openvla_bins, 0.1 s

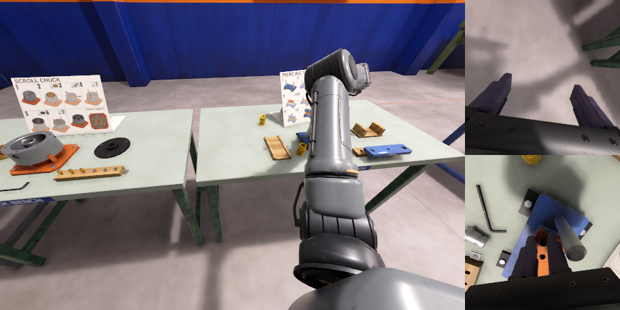R 426 -120 775, 0 73 68, -71 -48 52, 20. L -356 608 465, -15 48 87, 61 -65 46, 94. Base. Head -73 43. Camera 1397, 0 -73 -68

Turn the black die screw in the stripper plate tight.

128 128 128 128 128 128 0 128 128 128 128 128 128 255 128 128 128 128 128
